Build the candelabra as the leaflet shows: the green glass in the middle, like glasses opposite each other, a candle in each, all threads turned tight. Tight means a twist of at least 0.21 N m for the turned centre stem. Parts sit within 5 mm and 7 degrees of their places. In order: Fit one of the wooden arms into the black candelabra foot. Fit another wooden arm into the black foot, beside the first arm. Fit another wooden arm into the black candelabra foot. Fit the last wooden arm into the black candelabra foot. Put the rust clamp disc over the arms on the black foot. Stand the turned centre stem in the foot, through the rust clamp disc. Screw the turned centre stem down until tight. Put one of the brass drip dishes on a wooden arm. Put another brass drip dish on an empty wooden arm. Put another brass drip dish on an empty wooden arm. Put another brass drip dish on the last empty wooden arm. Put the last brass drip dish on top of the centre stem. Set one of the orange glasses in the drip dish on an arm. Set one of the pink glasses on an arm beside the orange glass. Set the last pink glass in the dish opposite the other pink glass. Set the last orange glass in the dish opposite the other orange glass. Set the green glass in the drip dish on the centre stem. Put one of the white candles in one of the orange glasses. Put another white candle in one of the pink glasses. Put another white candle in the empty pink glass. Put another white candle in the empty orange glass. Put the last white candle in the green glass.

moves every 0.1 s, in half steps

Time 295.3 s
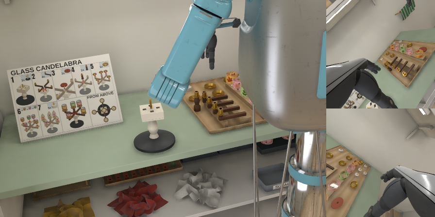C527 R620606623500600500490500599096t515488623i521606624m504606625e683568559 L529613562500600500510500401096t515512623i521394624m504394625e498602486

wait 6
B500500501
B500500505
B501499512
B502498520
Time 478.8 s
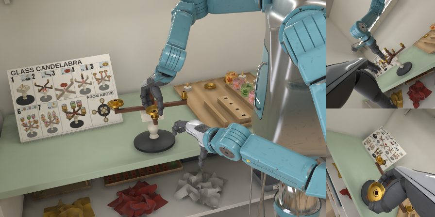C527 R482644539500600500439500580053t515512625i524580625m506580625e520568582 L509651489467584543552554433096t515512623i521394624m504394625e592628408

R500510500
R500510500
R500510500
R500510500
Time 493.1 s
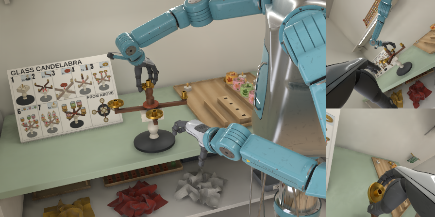C527 R471648601499600501554499584063t515506625i524584625m506584625e524577593 L509651489467584543552554433096t515512623i521394624m504394625e592628408

Rt500499500
hold
R500492500
R500474500
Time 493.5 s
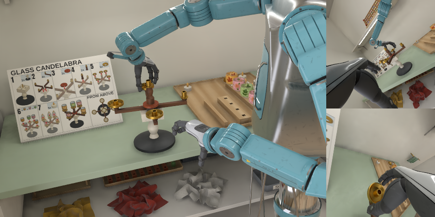C527 R471646601499600501554499584068t515505625i524588625m506588625e524577593 L509651489467584543552554433096t515512623i521394624m504394625e592628408

R500452500
R500434500
R501418502e501450516
R501404502e505440516
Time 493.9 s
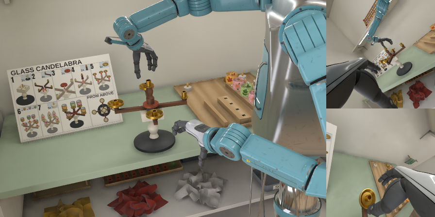C527 R471633601499600501554499584068t515505625i524588625m506588625e525569597 L509651489467584543552554433096t515512623i521394624m504394625e592628408

R506400506500492500500e512428523
R520412516499478498500e528420541
R531432528501468497500e541430554 Le500500500
R535456530499464498500e549448559
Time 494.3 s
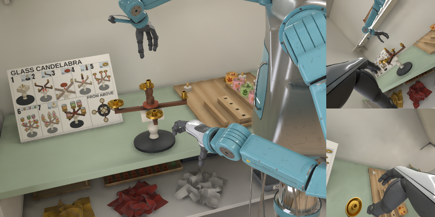C527 R474614604499600502541499591068t515505625i524588625m506588625e531553605 L509651489467584543552554433096t515512623i521394624m504394625e592628408

R535472530499462498500
R534480531499462498500
R534486531499462498500
R534488531499462498500
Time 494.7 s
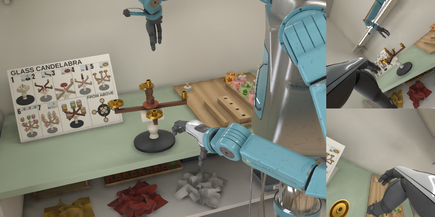C527 R483609612500600501510499599068t515505625i524588625m506588625e542547618 L509651489467584543552554433096t515512623i521394624m504394625e592628408

R532490529499462498500
R532490529500462500500
R530492526500466500500
R524494520500476500500
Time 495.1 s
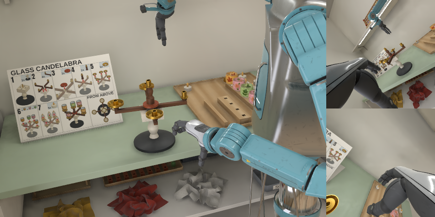C527 R490607618500600501484499599068t515505625i524588625m506588625e555547628 L509651489467584543551554433096t515512623i521394624m504394625e592628408

R515496512499484498500
hold
hold
R500500500
R499500498500500500500
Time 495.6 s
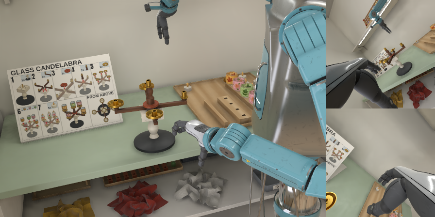C527 R491607619500600500479500598068t515505625i524588625m506588625e559548630 L509651489467584543552554433096t515512623i521394624m504394625e592628408

R499502494499496498500
R497506483498490497500e496510500
R496508472494484494500e494518501
R495510463491478494500e495524503
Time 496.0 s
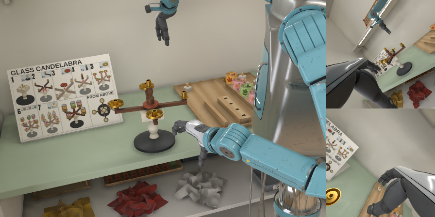C527 R490608615503600498472503596068t515505625i524588625m506588625e558549630 L509651489467584543552554433096t515512623i521394624m504394625e592628408

R494512457490472492500e491526501
R495512451489468490500e491528501
R495510444487462491500e492534503
R499508442486458492500e496542500
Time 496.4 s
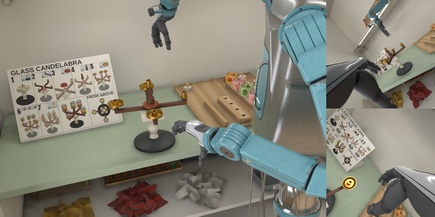C527 R490610604511599492450513586068t515505625i524588625m506588625e556556630 L509651489467584543552554433096t515512623i521394624m504394625e592628408

R502508442486456492500e497544502
R503504444487454494500e496548500
R505500447486452497500e501550502
R506498454486452500500e507552503
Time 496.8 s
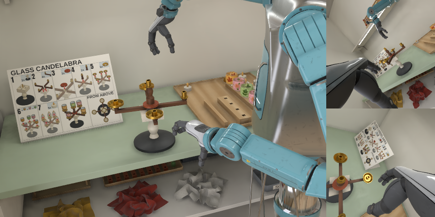C527 R491611592519597487425523562068t515505625i524588625m506588625e556566631 L509651489467584543552554433096t515512623i521394624m504394625e592628408

R507494462487452501500e512552504
R509492473489452505500e513552501
R510490482491456508500e518552503
R511490491494460509500e520548502
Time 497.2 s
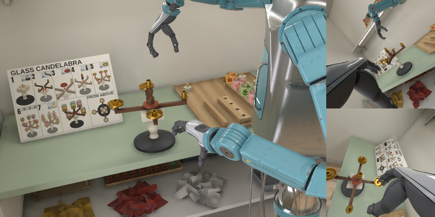C527 R492610586521597486409524534068t515505625i524588625m506588625e559577631 L509651489467584543552554433096t515512623i521394624m504394625e592628408

R512488500496462512500e524548501
R513488509499464513500e530548503
R513488518501468513500e529542501
R512488523501472513500e532536501
